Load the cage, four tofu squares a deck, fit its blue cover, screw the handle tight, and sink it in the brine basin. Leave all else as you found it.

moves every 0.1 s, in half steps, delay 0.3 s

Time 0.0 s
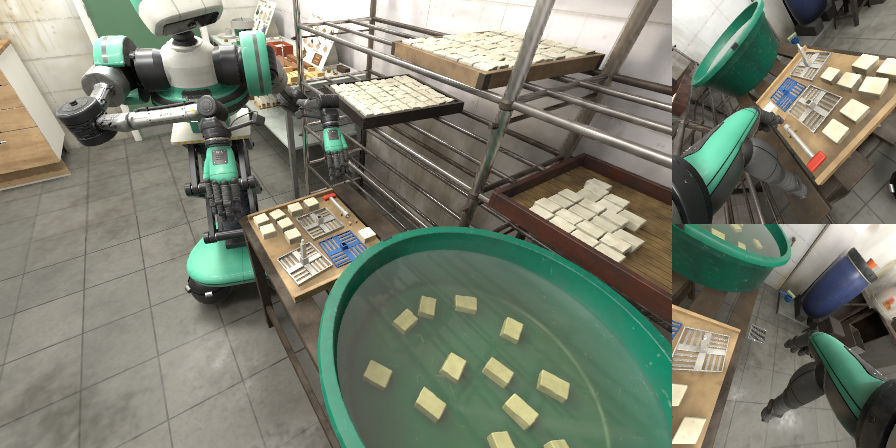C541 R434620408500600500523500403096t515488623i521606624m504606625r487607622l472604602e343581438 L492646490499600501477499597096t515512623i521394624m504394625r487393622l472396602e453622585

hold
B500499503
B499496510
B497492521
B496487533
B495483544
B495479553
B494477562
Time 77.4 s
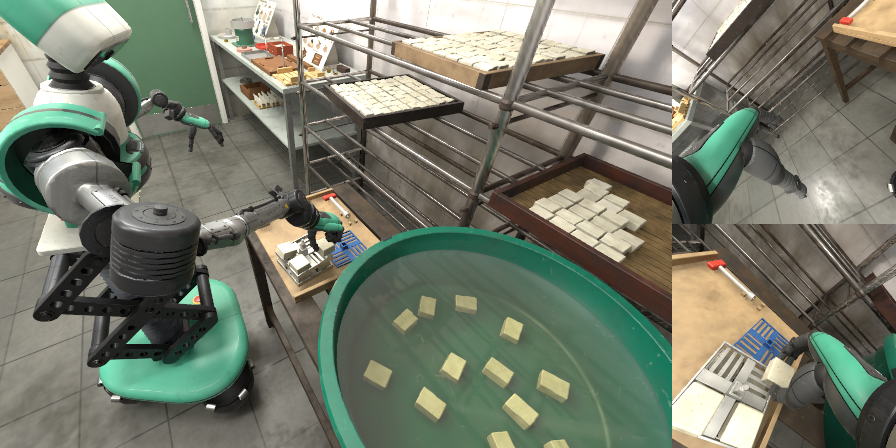C541 R490655405500600500578500562039t515519624i524574625m506573626r491540563l479540556e441571318 L369646531499600499409499457096t515512623i521394624m504394625r487393622l472396602e284621473

R494526501
R498524500i500499500
R500514500t500501500m500499500
Rt500499500i500501500m500501500
Rt500498500i500502500m500502500
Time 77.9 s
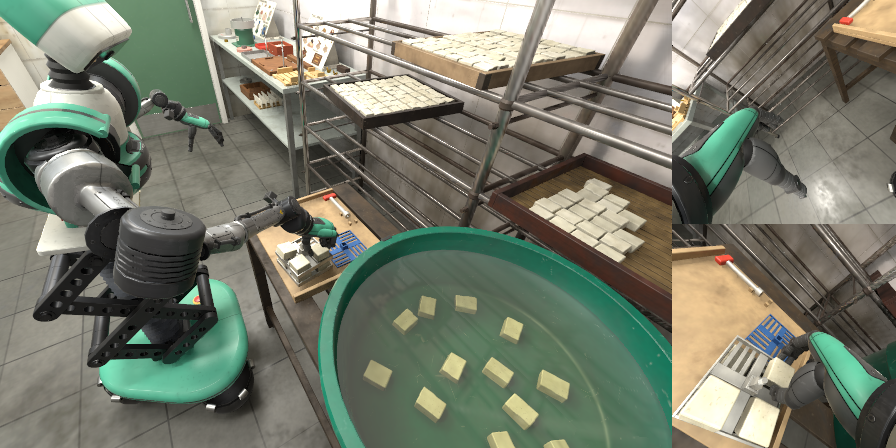C541 R486661406500600500578500562039t515519624i524574625m506573626r491540563l479540556e441573319 L369646531499600499409499457096t515512623i521394624m504394625r487393622l472396602e284621473

Rt500498500i500503500m500503500
R500500500t500497500i500503500m500503500
Ri500503500
Rm500503500r500500502l500500501
Rl500500502
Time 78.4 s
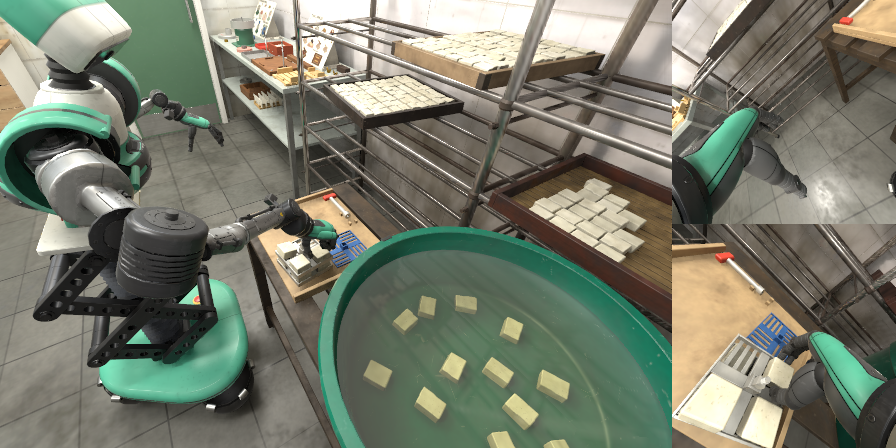C541 R486662406500600500578500562044t515517624i524576625m507576626r491540563l479540556e442574319 L369646531499600499409499457096t515512623i521394624m504394625r487393622l472396602e284621473

hold
R500496500r500500502l500500502
R500480500
R498456502
R485428505
R465410514t500499500i500501500
R428424525500502500500
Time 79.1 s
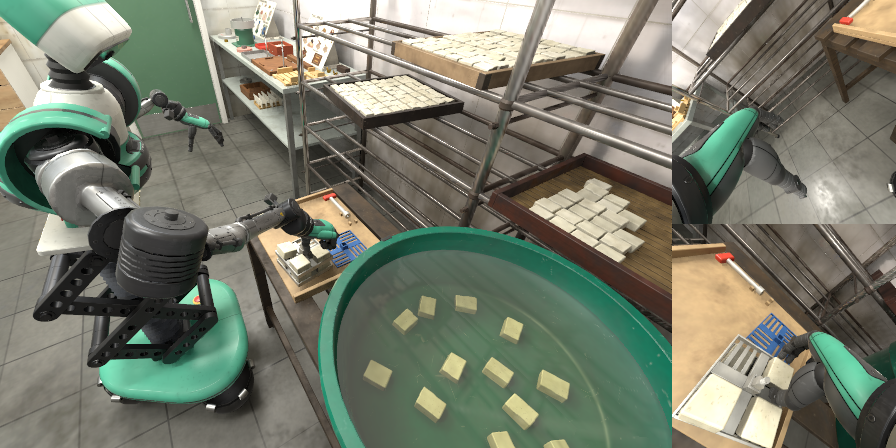C541 R486661406500600500578500562049t515515624i524578625m507579626r491540566l479539559e441573319 L369646531499600499409499457096t515512623i521394624m504394625r487393622l472396602e284621473

R397450537500504502500i500501500
R380478551500504502500t500499500e520494522
R379492558498504502500e542494547
R387500572498504500500e564494581
R396500588500506500500e578494615
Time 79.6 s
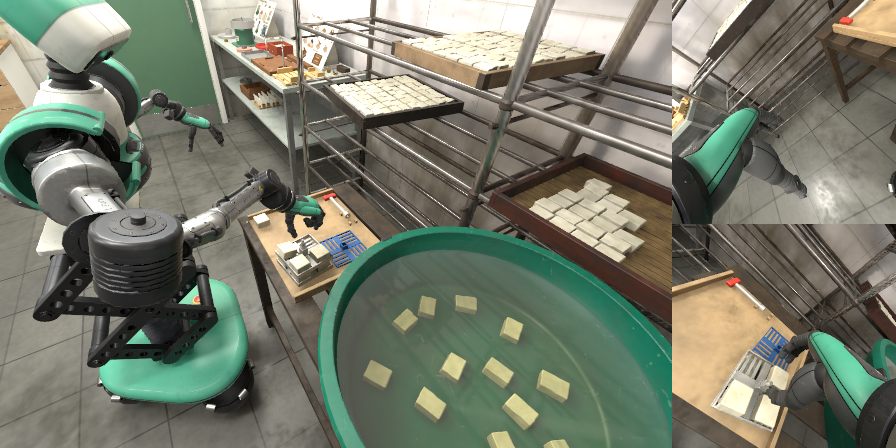C541 R473644410500600500579499561050t515515624i524579625m507579626r491540566l479540559e437571315 L369646531499600499409499457096t515512623i521394624m504394625r487393622l472396602e284621473

R411502603
R426502612500504502500
R440510615500506502500e544516663
R449522608e524522651
R462546584e508534618
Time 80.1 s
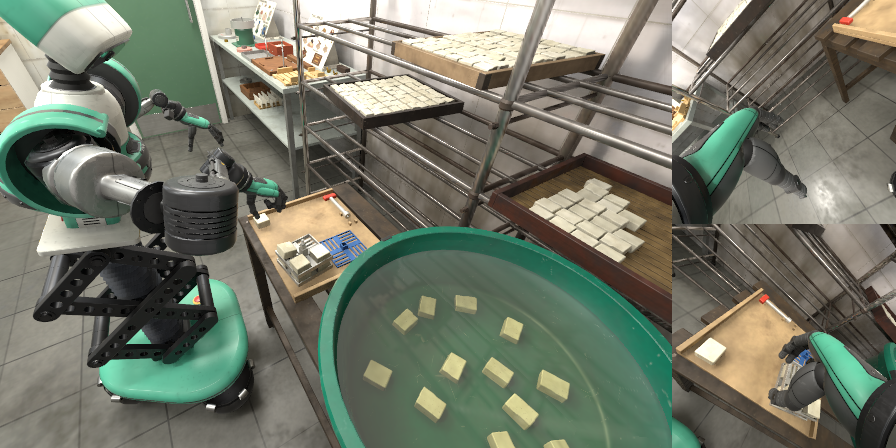C541 R446643429501600500582499558050t515514624i524579625m507579626r491540566l479540559e452570337 L369646531499600499410499457096t515512623i521394624m504394625r487393622l472396602e284622473

R473566554e497546579
R487574526e494546544
R496572509e494540523
R500562502e494534511
R500548500e495528507
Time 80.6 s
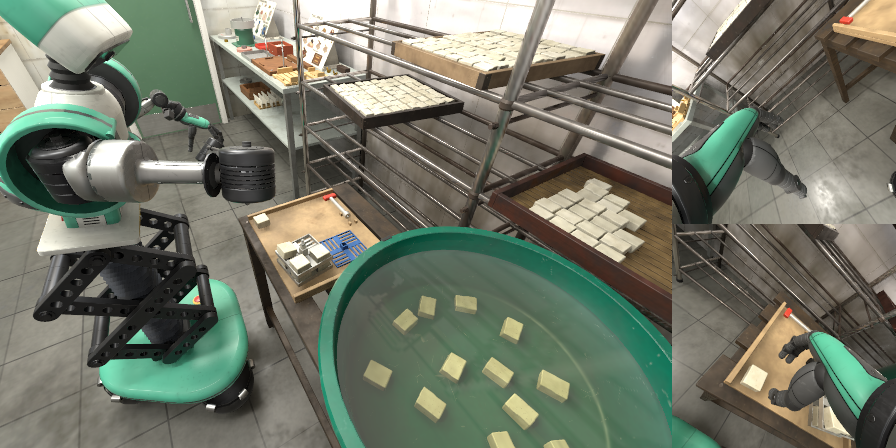C541 R434651453500600499583501555050t515514624i524579625m507579626r491540566l479540559e458577370 L369646531499600499409499457096t515512623i521394624m504394625r487393622l472396602e284622473

R500528498e495518503
Re500506502
hold
R500498500
R500498500500502500500
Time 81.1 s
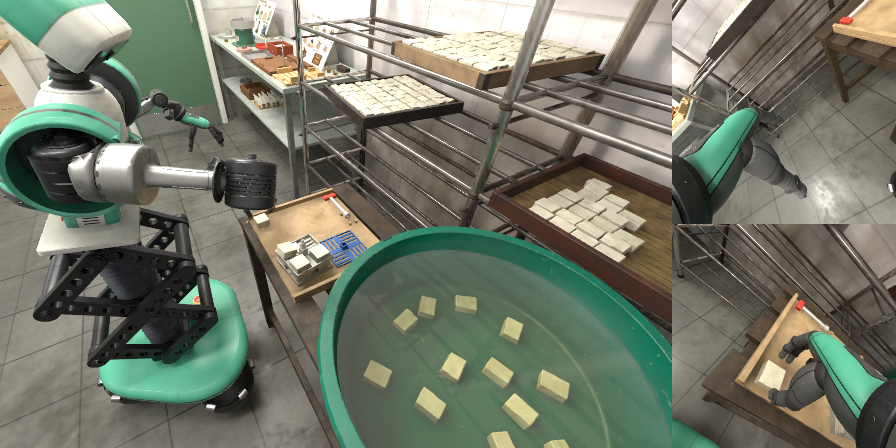C541 R433665454500600500583501555050t515514624i524579625m507579626r491540566l479540559e457585374 L369646531499600499409499457096t515512623i521394624m504394625r487393622l472396602e284622473

hold
hold
R500514500
R500526502
R500534502
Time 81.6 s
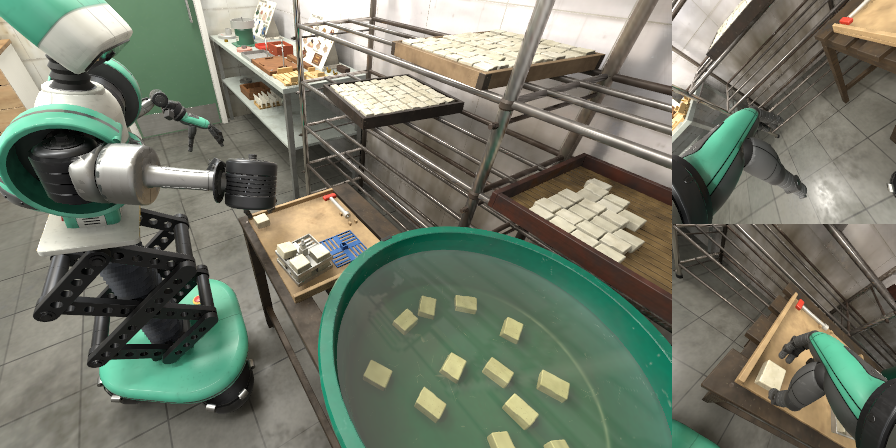C541 R434665454500600500584500555051t515514624i524579625m507579626r491540566l479540559e457585374 L369646531499600499410499457096t515512623i521394624m504394625r487393622l472396602e284622473

R500530502500502500500
R500518500
R498506500
hold
Rt500503500i500497500m500496499
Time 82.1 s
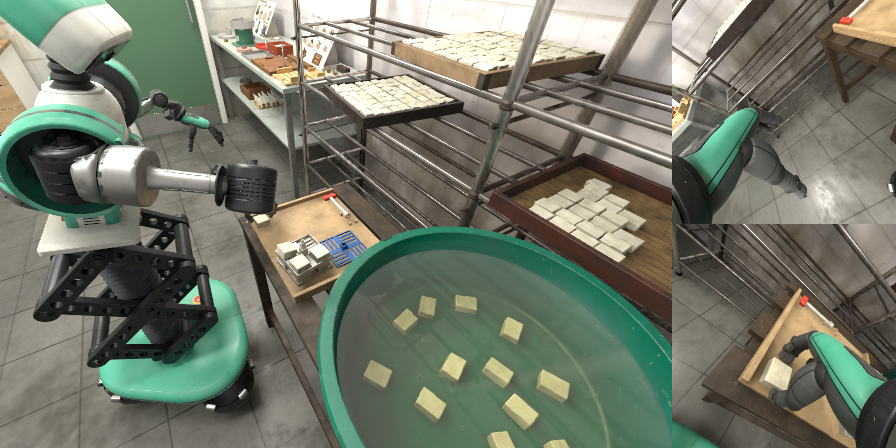C541 R434671454500600500584500554051t515514624i524579625m507579626r491540566l479540559e456588375 L369646531499600499409499457096t515512623i521394624m504394625r487393622l472396602e284622473

Rt500505500i500495500m500494499
Rt500505500i500495500
Rt500504500i500495500m500495500
Rt500499500i500495500m500501500
Rt500501500i500499500m500499500
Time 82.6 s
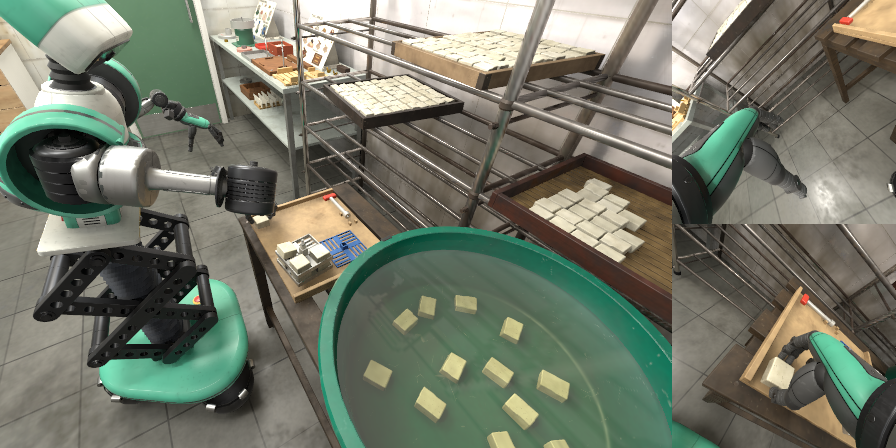C541 R433672454500600500584500554043t515517624i524576625m507575625r491540566l479540559e456589376 L369646531499600499409499457096t515512623i521394624m504394625r487393622l472396602e284622473

Rt500503500r499500498l500500499
Rt500505500m500498500l500500498
Ri500499500r500500497
Ri500498500r500501498
Rl501500499
hold
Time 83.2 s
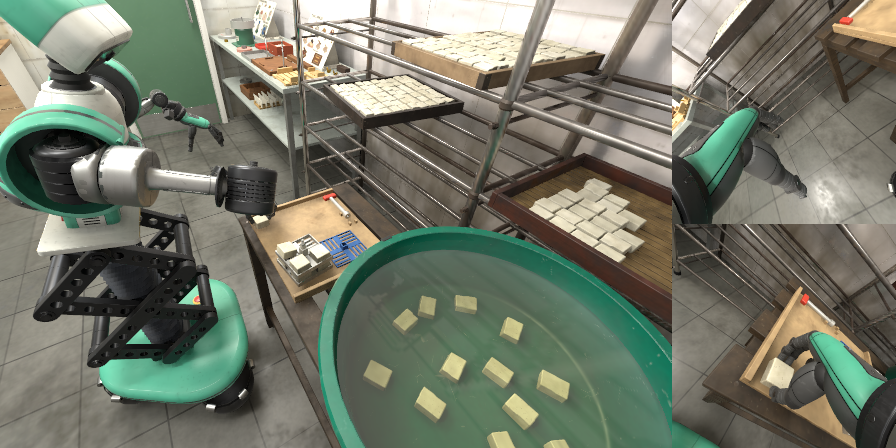C541 R433672454500600500584500554041t515518625i524574626m507574625r490540564l478540558e456589376 L369646531499600499409499457096t515512623i521394624m504394625r487393622l472396602e284622473

R502488500
R502470498e503482496
R519452487500498500500e509462473
R546444464500496500500e512448437
R576448441500494500500e508444402
R596458425500494500500e498446380
R605466420500494500500t501503499i500497499m500497499e487450375
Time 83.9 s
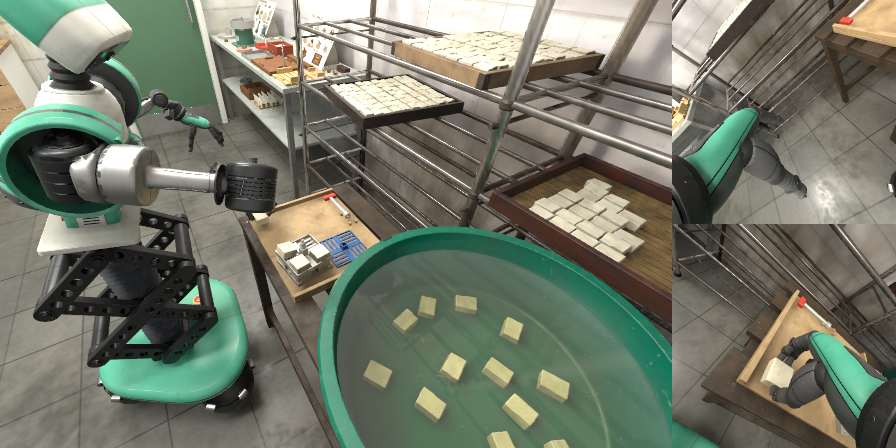C541 R435667454500600500584500554040t515519625i524573626m507574625r490541563l479540557e456585374 L369646531499600499409499457096t515512623i521394624m504394625r487393622l472396602e284622473

R607468419500492500500e474456379
R602470422500492500500e466464390
R598470425500494500500e463472407
R579482440500496500500e470484435
R555498459500496500500
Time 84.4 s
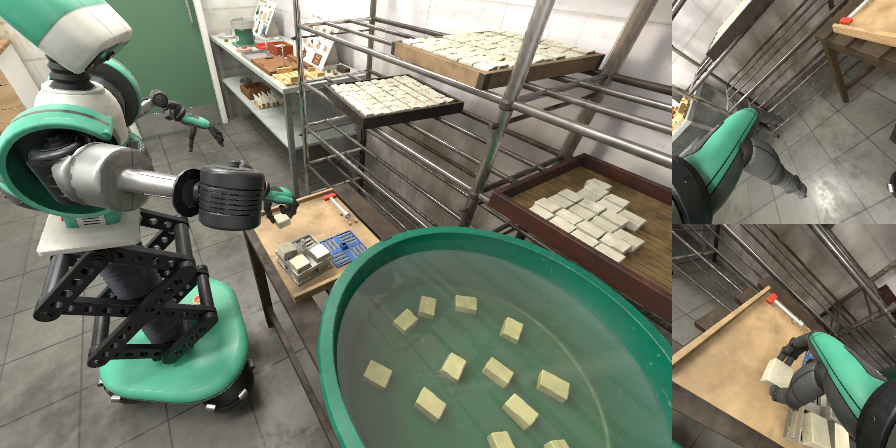C541 R458657436500600500581500559039t515519624i524572625m507573625r490541563l479540557e455573346 L369646531499600499409499457096t515512623i521394624m504394625r487393622l472396602e284622473

R528508479
hold
hold
hold
R502510488
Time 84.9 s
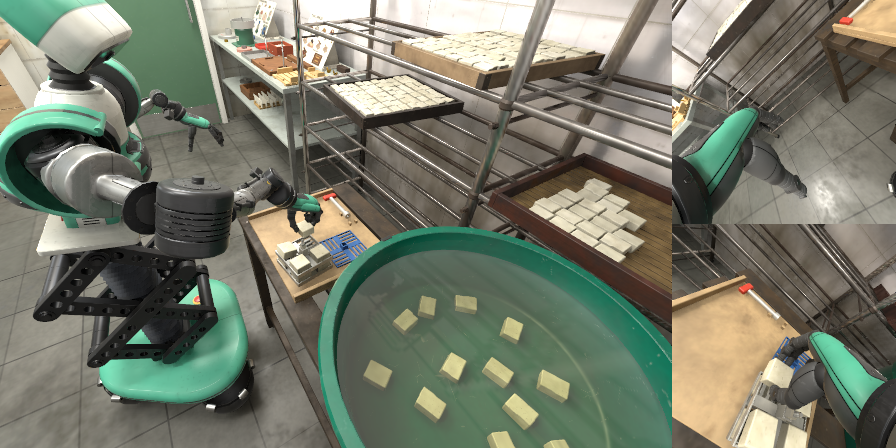C541 R475654423500600500578500562038t515519624i524572625m507572625r490541563l479540557e449569331 L369646531499600499410499457096t515512623i521394624m504394625r487393622l472396602e284622473

R504520478e489522482
R504528476e489526482
R503528484
R501526494
R498524498t500503500i499499500m500499500
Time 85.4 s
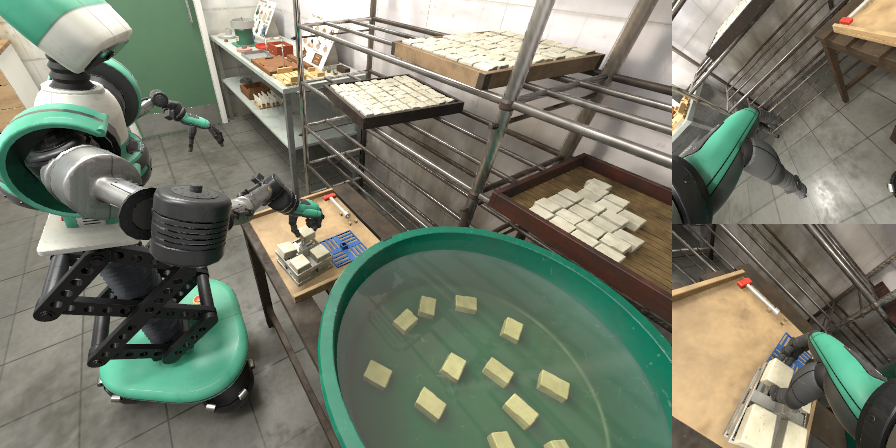C541 R476657421500600500578500562038t515519624i524572625m507572625r490541563l479540557e448571329 L369646531499600499409499458096t515512623i521394624m504394625r487393622l472396602e284622473

R498516500t500501500i500499500m500499500
Rt500499500i500501500m500501500
R500500500t500498500i500501500m500502500
Rt500498500i500502500m500503500
Rt500497500i500503500m500503500
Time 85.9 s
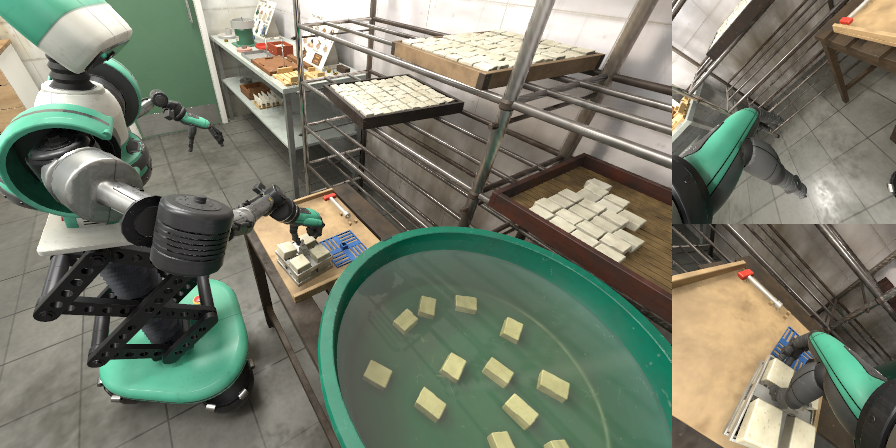C541 R476662419500600500578500562039t515519624i524572625m507572625r490541563l479540557e448574328 L369646531499600499409499457096t515512623i521394624m504394625r487393622l472396602e284622473

Rt500497500i500503500m500503500
Ri500503500m500503500
Rt500499500i500503500r500500502l500500501
Rm500502500l500500502
R500496500r500500502
R500482500r500500502
R500466500
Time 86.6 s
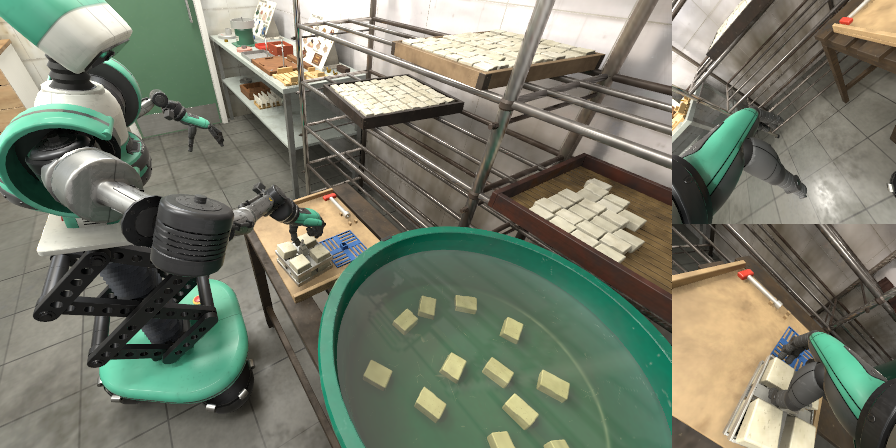C541 R476662419500600500578500562048t515515624i524578625m507578625r490541564l479540558e448574328 L369646531499600499409499457096t515512623i521394624m504394625r487393622l472396602e284622473

R500456500l500499501
R500458500
R500474500
hold
R500498500
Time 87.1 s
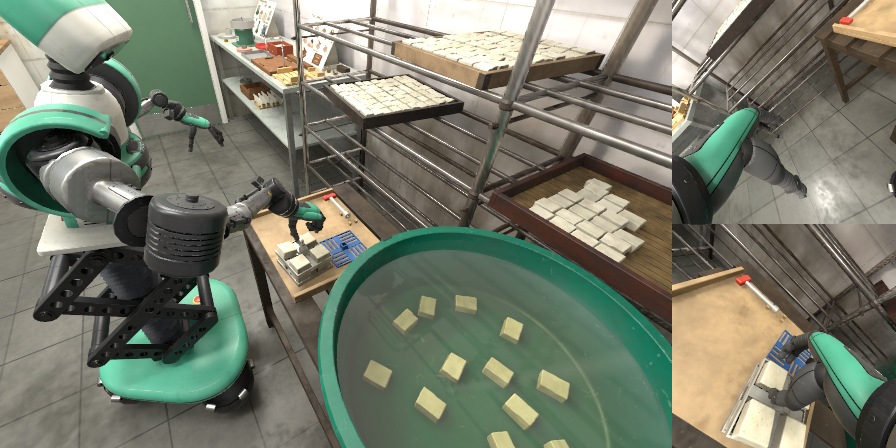C541 R476656419500600500578500562049t515514624i524578625m507579625r490541566l479539559e447573327 L369646531499600499409499457096t515512623i521394624m504394625r487393622l472396602e284622473

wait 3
R500500500
Rt500497501i499504501m499495498
Rt500489502i497513502m498483489
Rt500481500i495521500m499470471
Rt500479498i494521497m500472459
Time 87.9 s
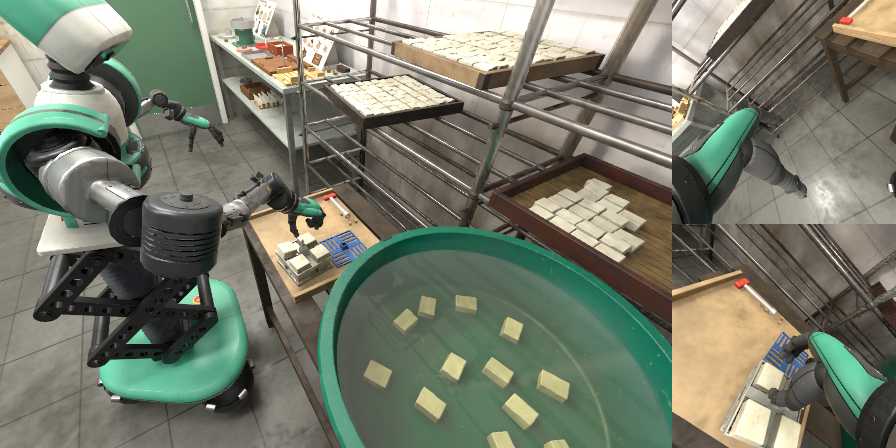C541 R476654419500600500578500562049t515514624i524579625m507579625r490541566l478539560e446572326 L369646531499600499409499457096t515512623i521394624m504394625r487393622l472396602e284622473

Rt500484498i494513497m502486466
Rm501495480
Rm500499492
hold
R496500499500498500500
